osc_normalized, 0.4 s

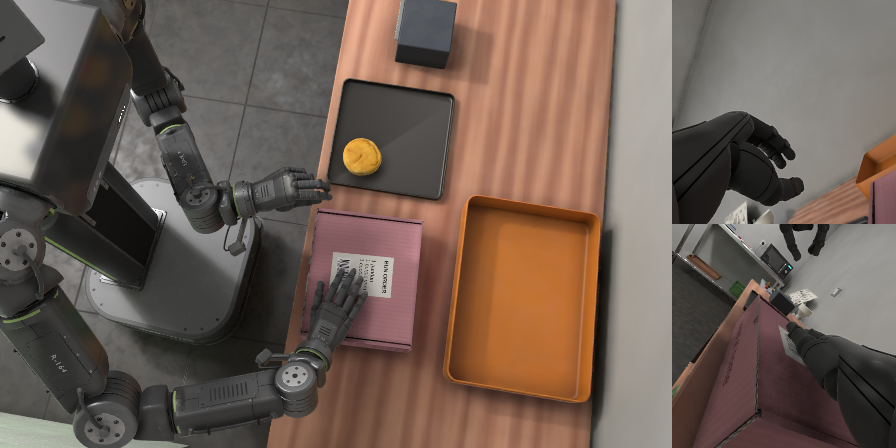R 517 -141 52, 8 35 -93, 19 91 36, 25, tips 46 87 62, 23 121 81, 4 129 85, -15 122 82, -33 103 72. L 458 31 190, 78 34 -53, -48 -22 -85, 18, tips 13 -24 105, 20 -55 105, 5 -54 105, -9 -34 55, -18 -33 50. Base. Camera 564 -309 1284, -6 26 -96, 97 23 0

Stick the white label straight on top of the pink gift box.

[-0.028, 0.000, -0.108, 0.000, 0.000, 0.000, 0.39, 0.000, 0.000, 0.000, 0.000, 0.000, 0.000, 0.000, 0.007, -0.005, 0.000, 0.000, 0.000, 0.000, 0.000, 0.000, -0.003, -0.002, 0.001, 0.000, 0.000, 0.000, 0.53, 0.000, 0.000, 0.000, 0.000, 0.000, 0.000, 0.000, 0.000, 0.000, 0.000, 0.000, 0.000, 0.000, 0.000, 0.000, 0.000, 0.000, 0.000]
